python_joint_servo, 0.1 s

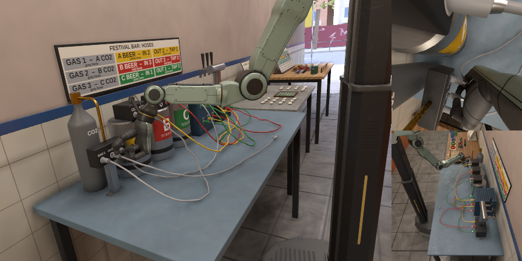R joints -24 23 74 9 -68 147, 701 324 950, 58 71 -40, -13 -41 -90, 1, tips 22 42 128, 24 69 131, 8 54 75, -14 51 67. Torso joints 789. Base. Camera 130 1064 1309, 32 -90 -31, -95 -31 -9
arm.servo_j([-0.423, 0.408, 1.285, 0.151, -1.195, 2.557])
arm.gripper.move(0.001)
arm.move_thumb(0.022, 0.042, 0.128)
arm.move_index(0.024, 0.069, 0.131)
arm.move_middle(0.008, 0.054, 0.075)
arm.move_ring(-0.014, 0.051, 0.067)
torso.move(0.789)
base.move(0.000, 0.000, 0.000)

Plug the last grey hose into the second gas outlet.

arm.servo_j([-0.409, 0.415, 1.276, 0.164, -1.193, 2.526])
arm.gripper.move(0.000)
arm.move_thumb(0.026, 0.064, 0.116)
arm.move_index(0.029, 0.047, 0.117)
